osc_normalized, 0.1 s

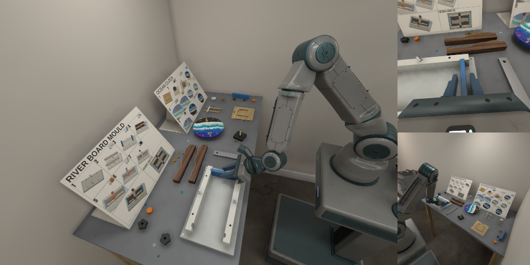R 538 216 54, 78 9 -61, 12 -99 0, 28. Base. Camera 384 656 704, 38 -65 -66, -90 -43 -9

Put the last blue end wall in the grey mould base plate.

[0.037, -0.064, 0.055, -0.007, 0.003, 0.000, 0.34, 0.000, 0.000, 0.000]
